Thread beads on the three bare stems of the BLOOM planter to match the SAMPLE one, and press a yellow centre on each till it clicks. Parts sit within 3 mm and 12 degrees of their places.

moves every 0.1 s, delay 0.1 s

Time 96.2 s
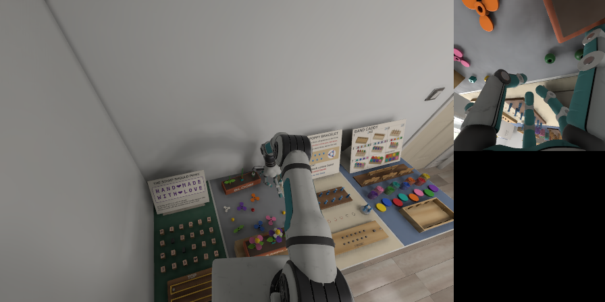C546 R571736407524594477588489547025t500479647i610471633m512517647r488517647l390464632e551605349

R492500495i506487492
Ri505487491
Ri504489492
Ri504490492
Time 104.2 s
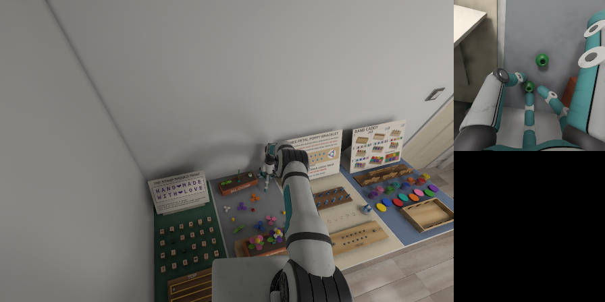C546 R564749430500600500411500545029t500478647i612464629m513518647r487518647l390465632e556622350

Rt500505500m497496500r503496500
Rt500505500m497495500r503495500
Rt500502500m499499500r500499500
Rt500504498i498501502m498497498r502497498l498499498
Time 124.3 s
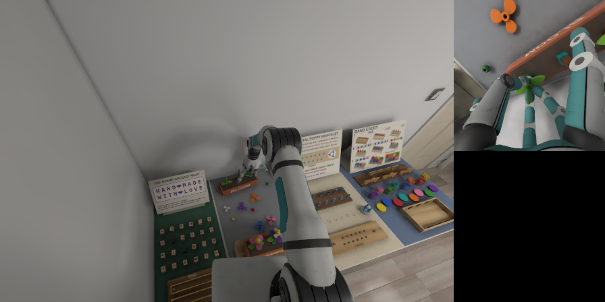C546 R537729422500600500458500591011t500485647i597468641m507511647r493511647l402469641e542597348

Rt500505497m499496498r501498499
R501500499500501500500t500502499m500499500r500499500
Rt500499500m500501500r500501500
R501499499r499501500
Rt500499500m501501500
R501498499t500499500r499501500
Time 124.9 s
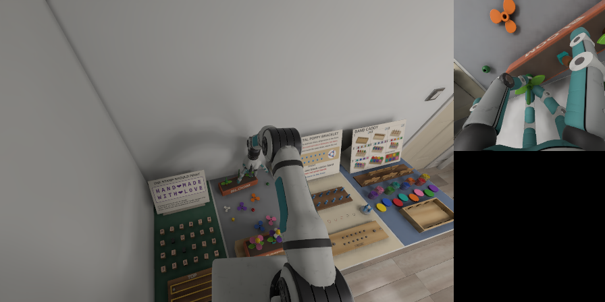C546 R537729422500600500459500591014t500484648i597468641m507513647r492513647l402469641e542597348

Rt500497500m502503500r498503500
Rt500494500i505498497m504505500r496505500l495498497
Rt500492499i510497493m506507500r494507500l490497493
Rt500495499i511496491m505505500r495505500l489496492
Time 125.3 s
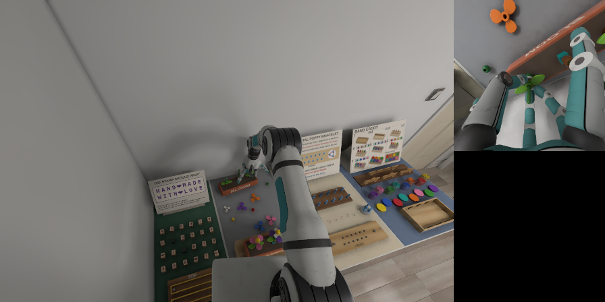C546 R537729422500600500459500591023t500479648i600467640m510516647r490516647l400468639e542597348

Ri509497492l491497493
R501497499i507498494l494498494
R501490499500499500500
R501482499500497500500l497499497
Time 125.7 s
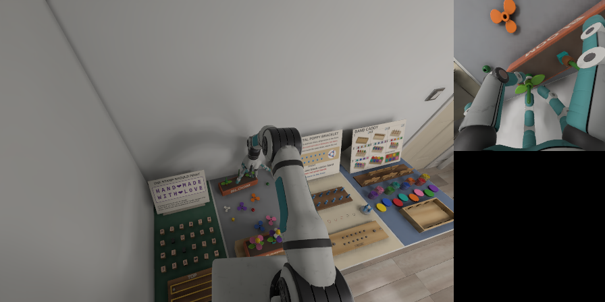C546 R537728422500600500459500591032t500476647i611464631m514520647r486520647l390465632e542595347

R500475499500492500500
R501472499500488500500
R506473496500486500500
R512476493500485500500l497499497
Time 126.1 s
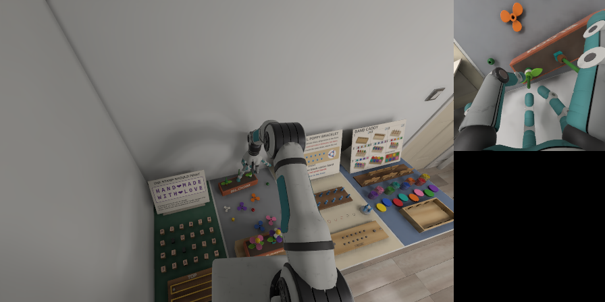C546 R537718422500600500447500585032t500476647i612464629m514520647r486520647l390464631e542587344

R518483489500484500500l497499497
R522490487499485500500
R519495488499489500500
R514498491500492500500
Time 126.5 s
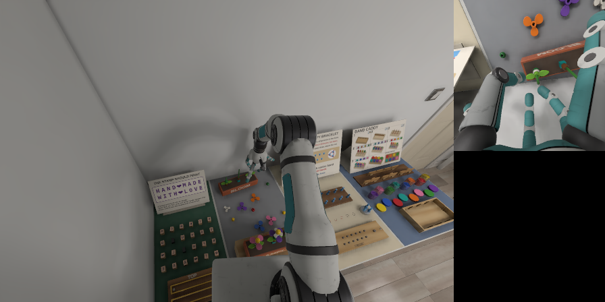C546 R544712419500600500430500572032t500476647i612464629m514520647r486520647l389464631e545581342

R508499495i501500500
R503499498500499500500
hold
hold
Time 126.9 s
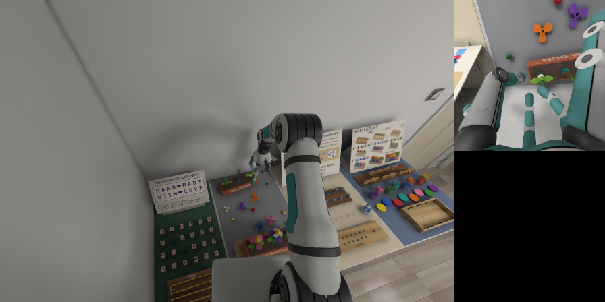C546 R548712416500600500425500566032t500476647i613464629m514520647r486520647l389464631e547580341

R500499499i501499499 B499500500
B490500500
B475500500
B462500500
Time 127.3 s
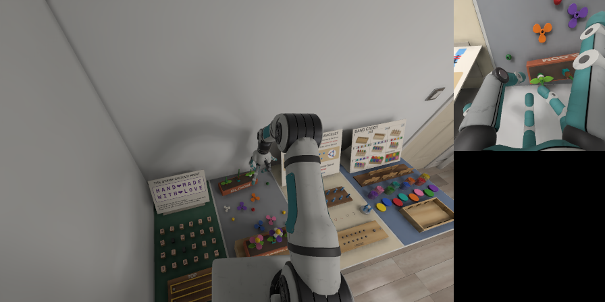C547 R548712416500600500425500566032t500476647i612464630m514520647r486520647l389464631e547579339

B458500500
B463500501
B477500501
hold
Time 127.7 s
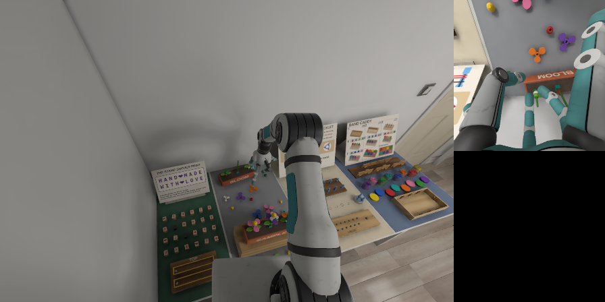C546 R548711417500600500425500566032t500476647i613463629m514520647r486520647l389464631e547580343

hold
hold
hold
hold
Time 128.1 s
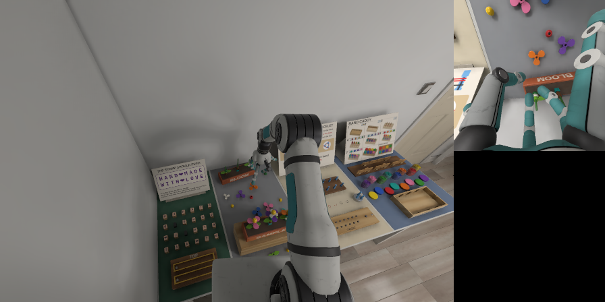C547 R548712416500600500425500566032t500476647i613463629m514520647r486520647l389464631e547580340

hold
hold
hold
R509505494502497499500
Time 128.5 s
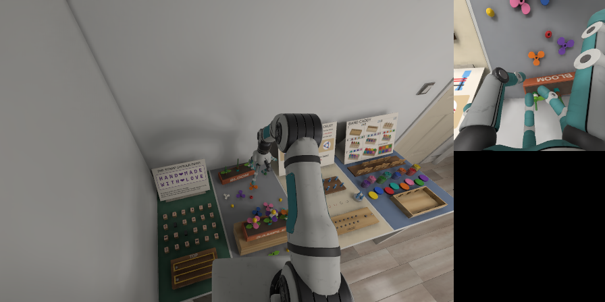C546 R548711416500600500425500566032t500476647i613463629m514520647r486520647l389464631e547580341

R519512487504494499500
R529519481505490498500
R537524478507488498500
R539527476508487498500
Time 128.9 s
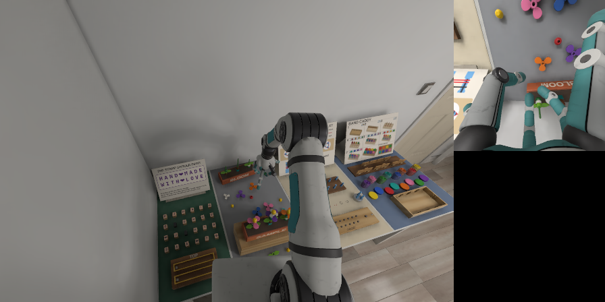C546 R557718411502600506418498557032t500476647i613463629m514520647r486520647l389464631e553578340

R537527476508487498500
R532525480507489498500
R527522483506491499500
R523520485505491500500
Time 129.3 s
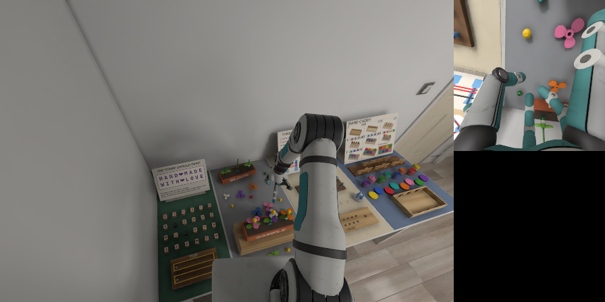C546 R571729403502599517410495543032t500476647i613463629m514520647r486520647l389464631e560580340

R517519489504492499500
R511518492504494499500
R506514495503496500500
R504505497
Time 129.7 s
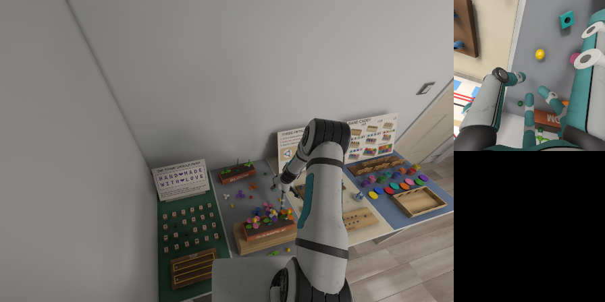C546 R579739398500597524405492531032t500476647i613463629m514520647r486520647l389464631e568586341

R501500499
hold
hold
hold
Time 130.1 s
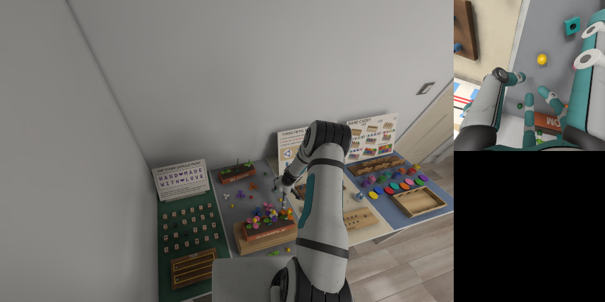C546 R579740398500597524405492530032t500476647i613463629m514520647r486520647l389464631e568586341

hold
hold
R499499498
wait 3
R501505499
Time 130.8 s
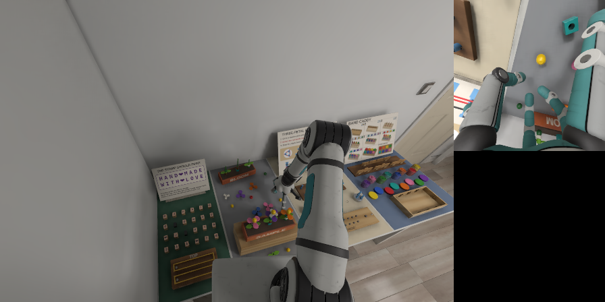C546 R579739398500597524405492530032t500476647i613463629m514520647r486520647l389464631e568586341

R501511499
R501513499
R501511499
R500508499
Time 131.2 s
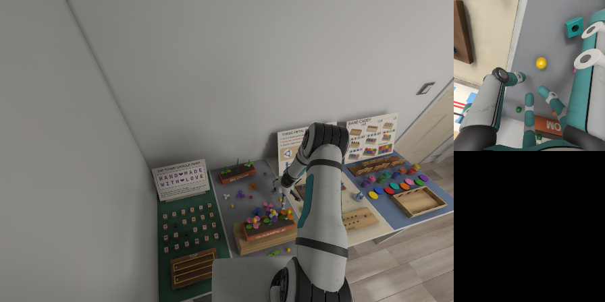C546 R579744398500597524405492530032t500476647i613463629m514520647r486520647l389464631e568591343

R500505499
R502502502
R504500505
R504499506
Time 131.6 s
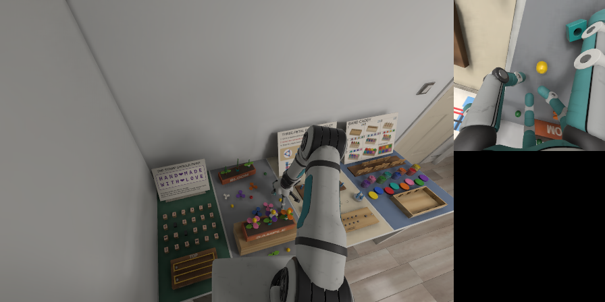C546 R579746399500597524405492530032t500476647i613463629m514520647r486520647l389464631e569592343

R504499506
R504499505
R505499506
R505499506
